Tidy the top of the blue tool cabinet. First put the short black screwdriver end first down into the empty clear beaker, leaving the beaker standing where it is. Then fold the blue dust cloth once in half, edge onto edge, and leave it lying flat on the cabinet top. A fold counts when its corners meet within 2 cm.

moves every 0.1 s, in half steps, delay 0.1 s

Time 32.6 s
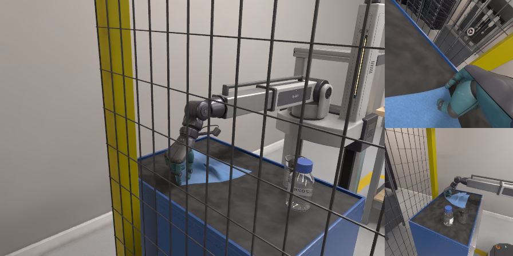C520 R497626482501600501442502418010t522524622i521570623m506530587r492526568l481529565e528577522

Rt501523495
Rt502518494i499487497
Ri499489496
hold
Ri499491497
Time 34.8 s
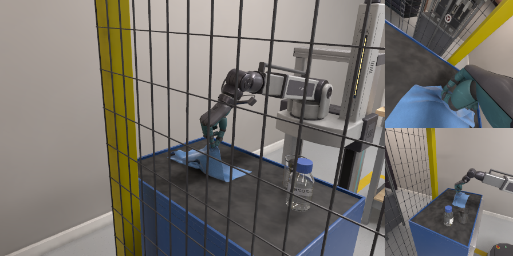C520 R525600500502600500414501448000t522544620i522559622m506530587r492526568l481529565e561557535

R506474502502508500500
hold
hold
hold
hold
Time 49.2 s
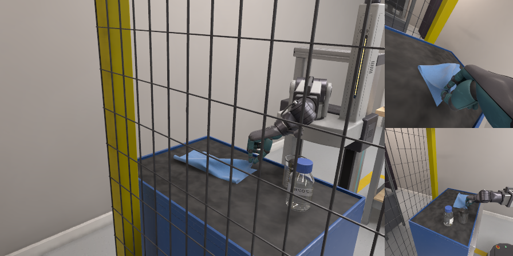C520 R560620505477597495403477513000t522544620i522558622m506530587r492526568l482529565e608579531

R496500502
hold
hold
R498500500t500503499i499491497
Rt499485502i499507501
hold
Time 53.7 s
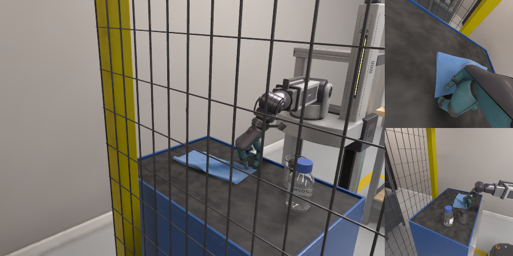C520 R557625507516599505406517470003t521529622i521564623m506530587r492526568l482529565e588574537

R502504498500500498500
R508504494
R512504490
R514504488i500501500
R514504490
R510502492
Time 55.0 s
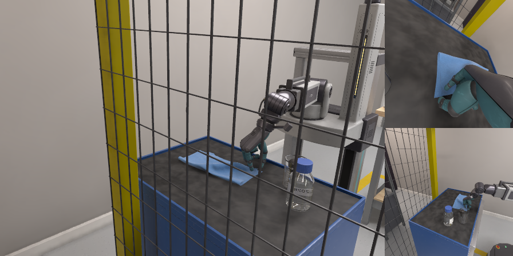C520 R561625504517598505406517470003t521529622i521564623m506530587r492526568l482529565e591573535

R484456524500492500500
R473450544500486498500
R461454563500482498500
R449468575500478498500
R439484581500476500500
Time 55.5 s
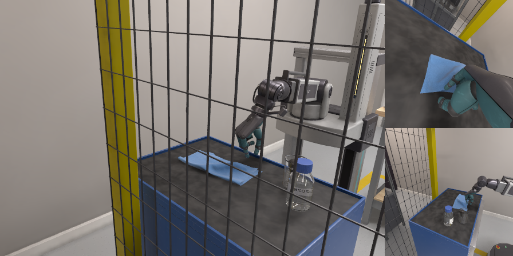C520 R556614513517598506409518462003t521529622i521565623m506530587r492526568l482529565e586565543

R431498581502474500500
R429506577502474500500
R429514571500478500500
R431520567500480500500
R435526559502484500500
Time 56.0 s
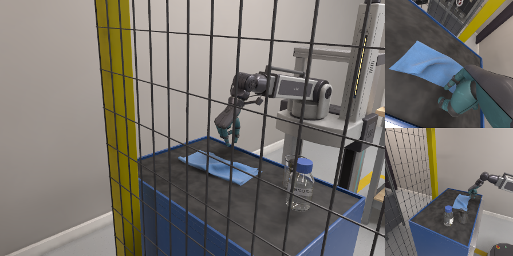C520 R540613533515598510420518443003t521529622i521565623m506530587r492526568l482529565e571564562

R443526549502488500500
R458520535500492500500
R472514522500496500500
R486508510
R494502502
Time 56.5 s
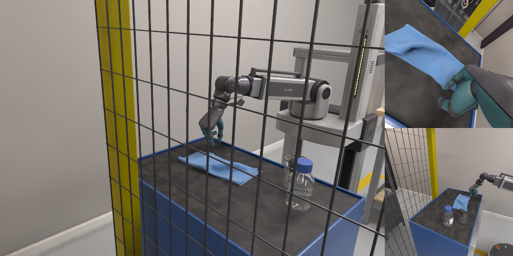C520 R527619545515598512427519435003t521529622i521565623m506530587r492526568l482529565e559568572

R498500500
hold
hold
hold
R500500498
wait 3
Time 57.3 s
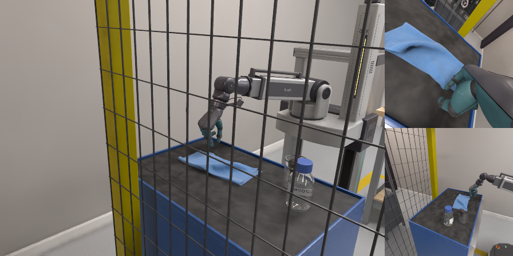C520 R527619545514598512426519435003t521529622i521565623m506530587r492526568l482529565e559569572

R498512498500498500500
R498524496
R498530496
R498528498502500500500
R498520500
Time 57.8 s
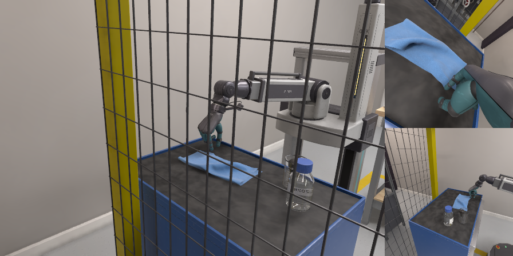C520 R527624545514598512427519434003t521529622i521565623m506530587r492526568l482529565e559572572

R498514500
hold
hold
R496504502
R494504504
R492504506
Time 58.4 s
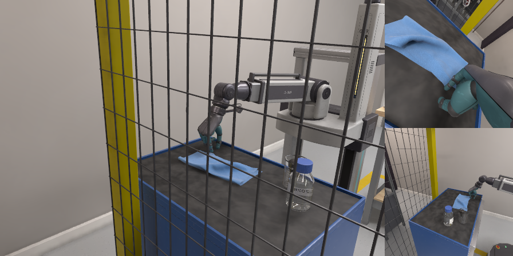C520 R527625545514598513427519434003t521529622i521564623m506530587r492526568l482529565e559574571

R490502508
R486502510
R484504510500500498500
R484504508
R488502508
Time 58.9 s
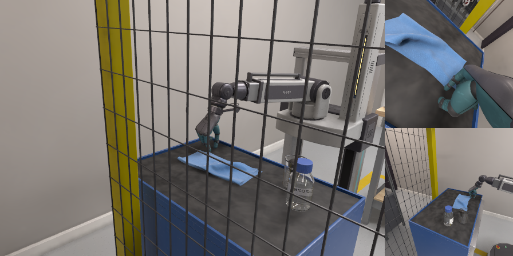C520 R524625547514598513427519434002t521529622i521563623m506530587r492526568l482529565e556574573

R492502504
hold
hold
hold
R492504504
R486504508
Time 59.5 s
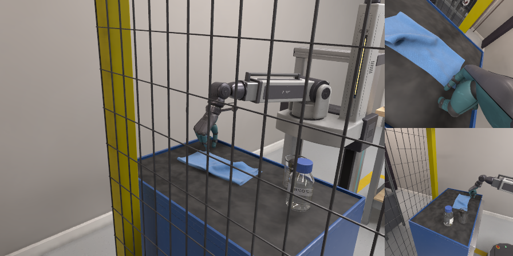C520 R523625548515598513427519434002t521529622i521563623m506530587r492526568l482529565e555574573

R480502510
R478502510
R480504510
R482504508
hold
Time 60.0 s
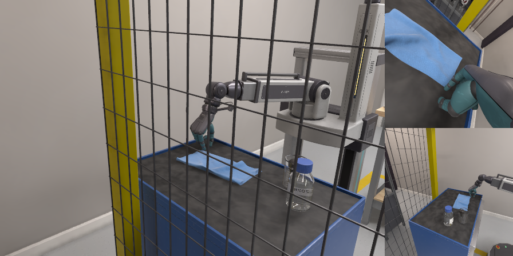C520 R519625550515598513427519434002t521529622i521563623m506530587r492526568l482529565e551574575

hold
hold
R494502506
R490502510
R488504512
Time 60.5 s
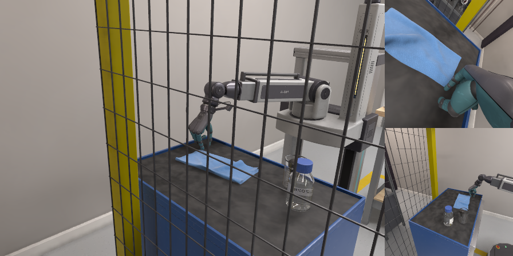C520 R517625551515598513427519434002t521529622i521563623m506530587r492526568l482529565e550574576

R488504510
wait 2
R498504502
hold
R498502502
R498492500
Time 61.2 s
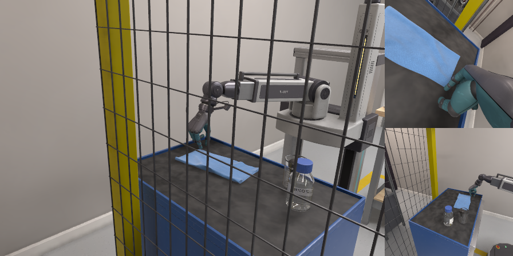C520 R516625553515598512427519434002t521529622i521563623m506530587r492526568l482529565e548574577

R496480498500498500500
R494462492498492502500
R492446488496486504500
R488436480492478506500
R484434474488472508500
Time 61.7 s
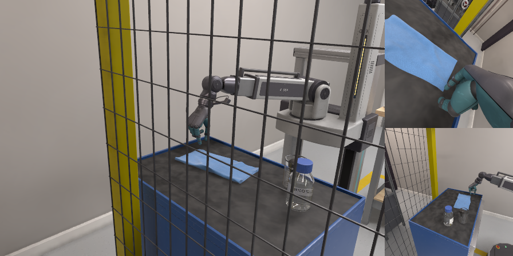C520 R515618551512599512430517430003t521529622i521565623m506530587r492526568l482529565e548568577

R482434470486468510500
R482434472486470510500
R486448478488476506500
R490464484492482504500
R494482490496490502500
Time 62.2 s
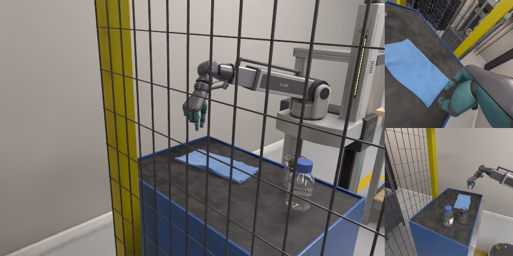C520 R511601545502600503449504414003t521529622i521565623m506530587r492526568l482529565e542556578

hold
hold
hold
hold
hold
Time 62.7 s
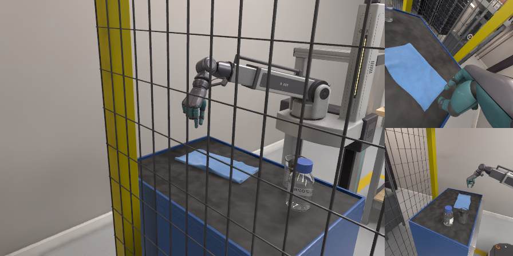C520 R510599543501600502453502412003t521529622i521565623m506530587r492526568l482529565e541555578

hold
hold
hold
hold
hold
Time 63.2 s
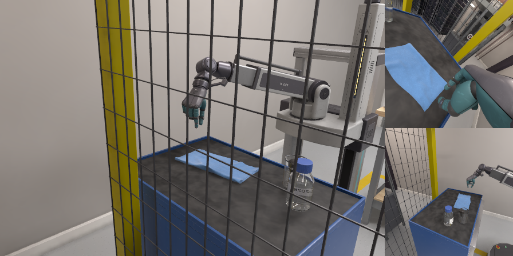C520 R510599543501600502453502412003t521529622i521565623m506530587r492526568l482529565e541555578

done
